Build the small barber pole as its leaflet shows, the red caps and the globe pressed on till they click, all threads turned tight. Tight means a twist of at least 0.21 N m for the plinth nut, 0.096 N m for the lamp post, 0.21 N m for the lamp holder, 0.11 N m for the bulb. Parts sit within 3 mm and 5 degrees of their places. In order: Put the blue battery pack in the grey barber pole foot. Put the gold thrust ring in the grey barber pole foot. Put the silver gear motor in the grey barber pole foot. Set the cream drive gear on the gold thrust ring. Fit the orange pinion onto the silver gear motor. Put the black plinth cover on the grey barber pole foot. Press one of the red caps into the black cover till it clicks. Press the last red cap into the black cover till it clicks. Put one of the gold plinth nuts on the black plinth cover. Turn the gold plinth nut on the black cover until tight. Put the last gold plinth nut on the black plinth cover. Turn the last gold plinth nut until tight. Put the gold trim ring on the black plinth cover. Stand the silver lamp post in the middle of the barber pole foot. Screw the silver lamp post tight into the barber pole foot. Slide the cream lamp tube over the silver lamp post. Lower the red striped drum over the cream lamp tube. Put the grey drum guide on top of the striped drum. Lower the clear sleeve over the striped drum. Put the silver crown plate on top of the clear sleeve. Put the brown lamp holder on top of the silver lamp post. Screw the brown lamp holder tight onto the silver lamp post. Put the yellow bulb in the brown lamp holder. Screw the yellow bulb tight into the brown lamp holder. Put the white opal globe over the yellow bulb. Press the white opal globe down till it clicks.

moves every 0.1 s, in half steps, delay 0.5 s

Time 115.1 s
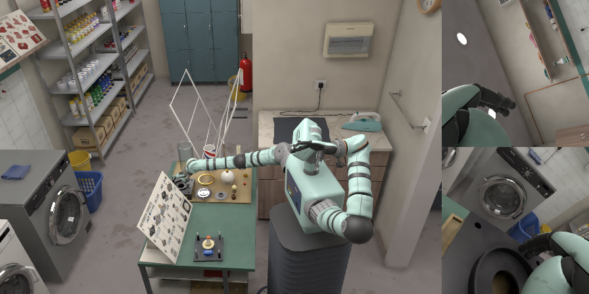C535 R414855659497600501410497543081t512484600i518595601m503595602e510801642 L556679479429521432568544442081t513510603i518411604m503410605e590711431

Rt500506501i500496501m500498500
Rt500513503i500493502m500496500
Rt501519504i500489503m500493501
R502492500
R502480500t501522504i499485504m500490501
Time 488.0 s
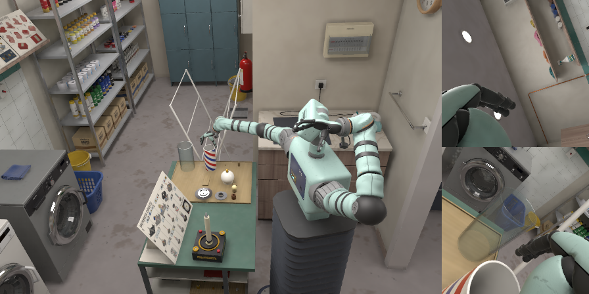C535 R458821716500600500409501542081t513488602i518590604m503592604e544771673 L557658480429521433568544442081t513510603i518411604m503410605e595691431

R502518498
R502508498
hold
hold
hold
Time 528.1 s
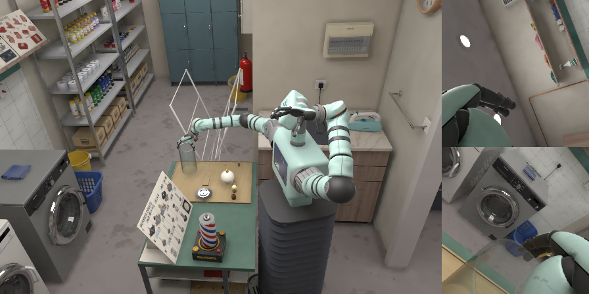C535 R425811694499600501403499523081t514487601i518595601m503594604e521765696 L542658503430521432569544443081t513510603i518411604m503410605e580691454

R524452401498478500500
R524452401498478500500t497517503i499480505m501485502
R524454401498478498500
R524454401498478498500
R524452401500476500500
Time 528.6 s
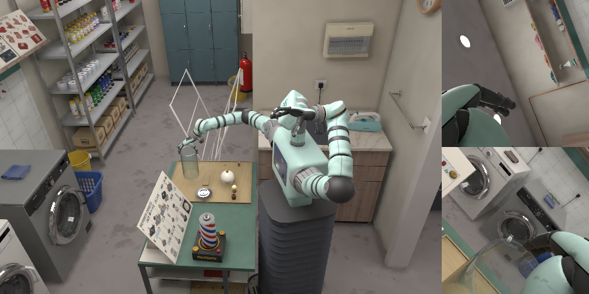C535 R432800667500600501400500503081t513487602i518595601m503594604e522760697 L541658503430521432569544443081t513510603i518411604m503410605e580691454

R526452401500476500500
R527454402498478500500e452498467
R527454402498478500500e449500462
R527454402500478500500e443494453
R525454403500478500500
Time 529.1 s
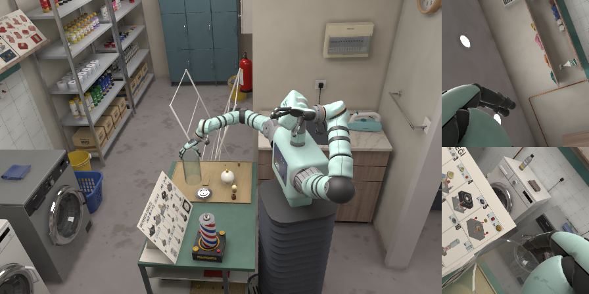C535 R438789641500600500401500483081t512487602i519594601m503594604e515757694 L542658503430521432569544443081t513510603i518411604m503410605e580691454

R525454403498478498500
R527454402498480498500
R527454404500480500500t500518503i498482505
R525454405500478500500e448482427
R525454405498478500500
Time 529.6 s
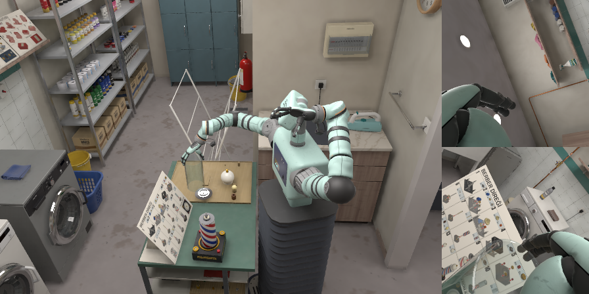C535 R445778614500600501407500463081t512486601i519594601m503594604e501756685 L542658502430521432569544443081t513510603i518411604m503410605e580691454

R527454404498478500500
R527454406498478500500
R527456406498480500500t498516503i498480505m501485502
R527454406498480500500e476476413
R527454406498478500500e482478412
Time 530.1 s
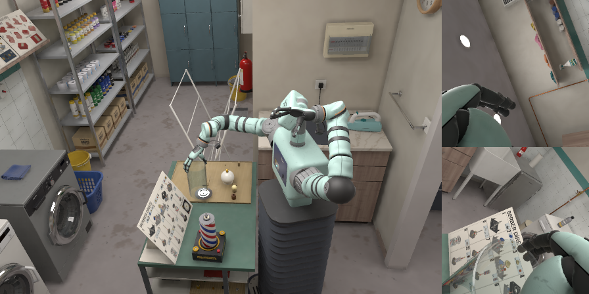C535 R451766588500600501416501445081t513487602i518594601m503594604e486750667 L541658502430521432569544443081t513510603i518411604m503410605e580691454

R527470413498478500500e489486417
R523496426498478500500
R516514450498482502500
R506524480498490502500
R502518502498496500500
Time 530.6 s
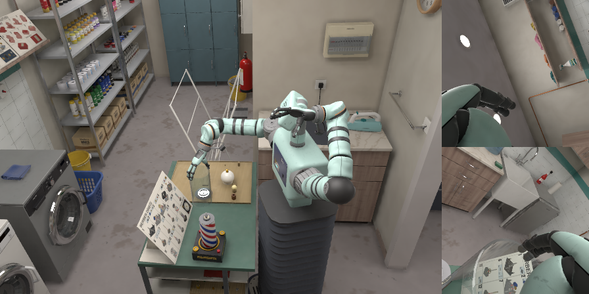C535 R458755561501600501429501430081t513487602i518594601m503594604e477742644 L541658502430521432569544443081t513510603i518411604m503410605e580691454

R502506508
Rt497516503i499481505
hold
hold
hold
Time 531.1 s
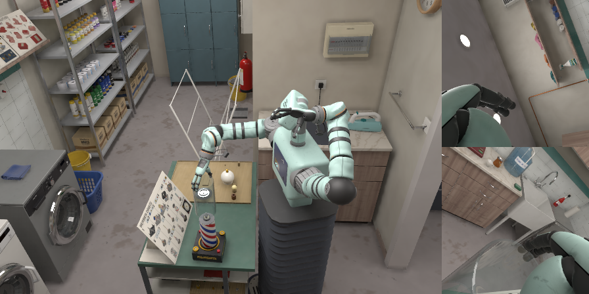C535 R463755543500600501442501418081t513486601i518594601m503593604e475743629 L541659501430521432569545443081t513510603i518411604m503410605e581690454

hold
R503496505
hold
R503496505
hold
